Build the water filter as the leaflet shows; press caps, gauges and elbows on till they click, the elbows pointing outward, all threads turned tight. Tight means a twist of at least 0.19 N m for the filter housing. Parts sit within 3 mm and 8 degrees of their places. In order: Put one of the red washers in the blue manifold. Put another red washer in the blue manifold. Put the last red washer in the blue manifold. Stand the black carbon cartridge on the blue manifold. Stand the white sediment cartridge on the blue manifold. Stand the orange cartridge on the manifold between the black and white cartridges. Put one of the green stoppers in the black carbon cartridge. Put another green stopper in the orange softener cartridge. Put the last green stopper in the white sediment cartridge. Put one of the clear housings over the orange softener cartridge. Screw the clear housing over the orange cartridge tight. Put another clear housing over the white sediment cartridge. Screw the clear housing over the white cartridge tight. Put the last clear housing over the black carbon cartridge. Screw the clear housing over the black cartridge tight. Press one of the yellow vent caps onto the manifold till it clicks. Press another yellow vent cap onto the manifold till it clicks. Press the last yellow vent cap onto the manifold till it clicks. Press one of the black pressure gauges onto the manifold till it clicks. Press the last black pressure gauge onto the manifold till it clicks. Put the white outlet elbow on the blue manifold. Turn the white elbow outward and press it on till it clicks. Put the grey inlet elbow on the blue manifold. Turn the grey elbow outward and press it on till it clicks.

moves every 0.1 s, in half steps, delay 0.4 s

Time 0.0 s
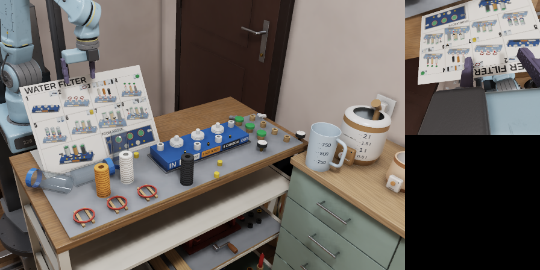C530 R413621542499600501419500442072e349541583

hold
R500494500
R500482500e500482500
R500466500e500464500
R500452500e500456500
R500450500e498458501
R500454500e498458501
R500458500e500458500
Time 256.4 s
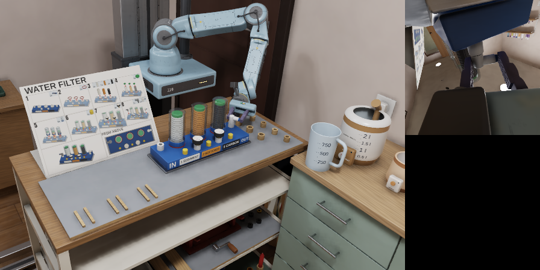C530 R531671581460518410591501459041e560598677

R500498500
R497496502
R499486510
R506470523
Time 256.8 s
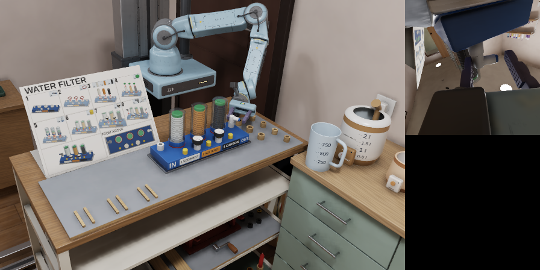C530 R531672581460519410591501459052e560598677

R510466525506510491500
R507476514515524473500
R506488501519536461481
R505492497520544458500
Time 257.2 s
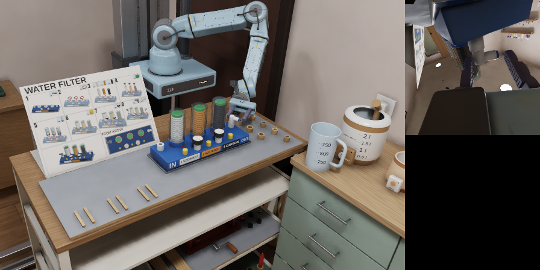C530 R531668583460519410591501459052e559594679

R505496497521548459500
R502498496520550462500
R502498496520552465500
R505498497518556469500
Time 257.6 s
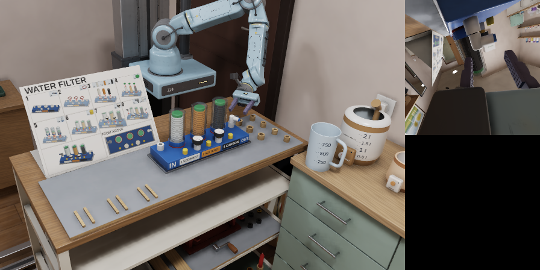C530 R533665585448541426577486438045e551576668

R505498497517558472500
R505500497517560474500
R503498498517560479500
R505498497517562482500
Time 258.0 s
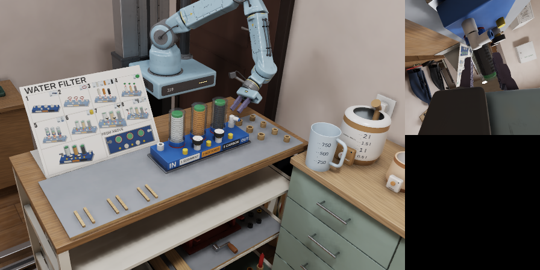C530 R533664585438565456542480412033e540567651

R507498496517560486500
R506498494518556490500
R507496496514546493500
R504496495511534498500
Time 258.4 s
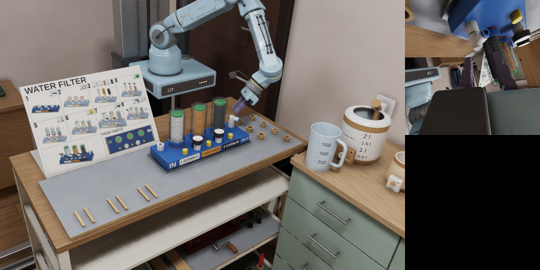C530 R535664584439579493496488401033e533567637

R503498498507520500500
R501500497
R500500500500502500500
hold
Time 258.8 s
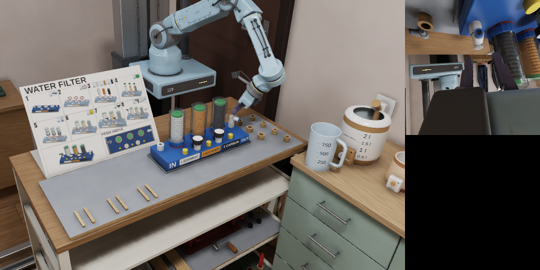C530 R536663583446581521462499407033e529572627

hold
hold
hold
hold
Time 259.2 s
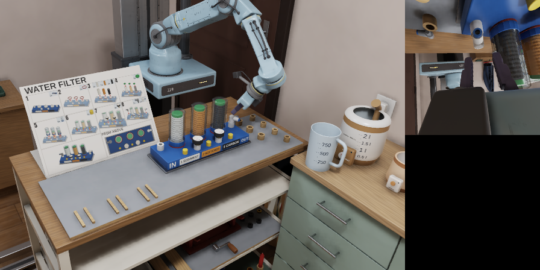C530 R536663583447581524459500409033e529573626

R498512501500506500500
R495526503502510499500
R491536504502512499500
R488540503500510500500
R488534501
R491522497500502500467
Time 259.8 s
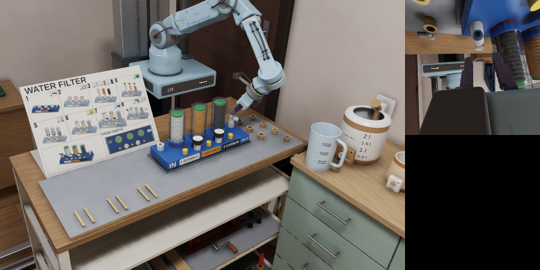C530 R536666583448581527455501411033e529574625

R495510496
hold
hold
hold
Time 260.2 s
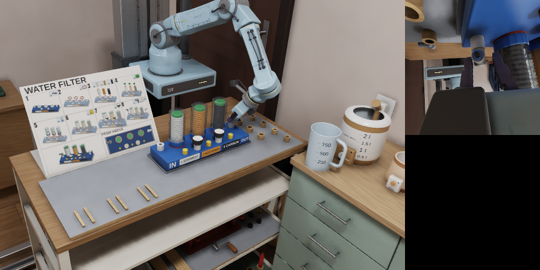C530 R534672583449581529451501413032e529577623

hold
R500500500500498500500
R500500500500486500500
R497498499500472500500
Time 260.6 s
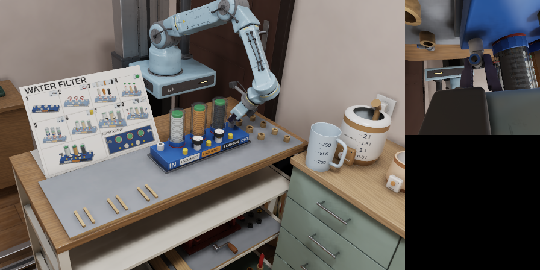C530 R533673583449581529451501413018e529578622

R496498501499456498500
R494498499499444498500
R494496499500436500500
R496498498500434500500
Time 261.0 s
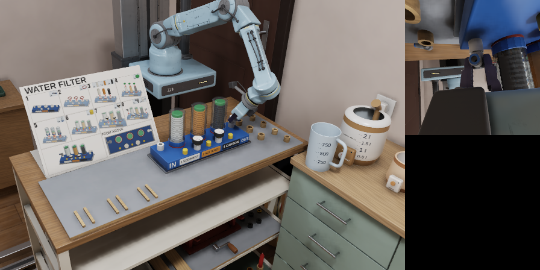C530 R533673583446581524460501408018e530577624

R496500498500434500500
R496500498500434500500
R495500496499440498500
R498500497499448498500
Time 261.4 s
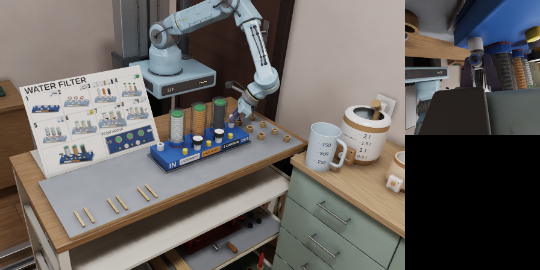C530 R532672583442581498505502400018e531571630

R498500497500460500500
R499500498500474500500
R499500498500488500500
hold
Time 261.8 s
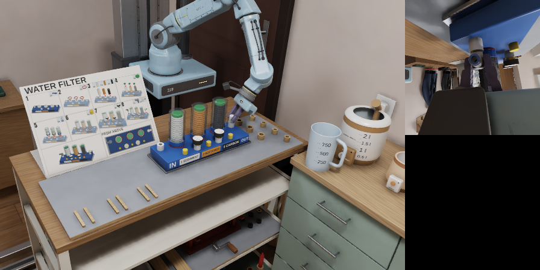C530 R531673582449582473548502412018e531565637

R500500500
hold
hold
hold
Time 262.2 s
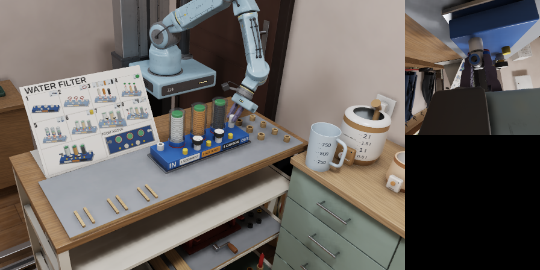C530 R531673582452582467559502419018e531563638

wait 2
R500500500502500496500
R500500500504500492500
R500502500508500490500
R500502500508500487500
R500504500508500490500
R500508500
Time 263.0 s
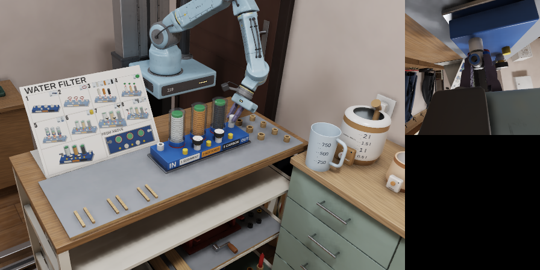C530 R531673582455583469559501419018e529562637

R500512500
R500514500
R500514500
R500518500
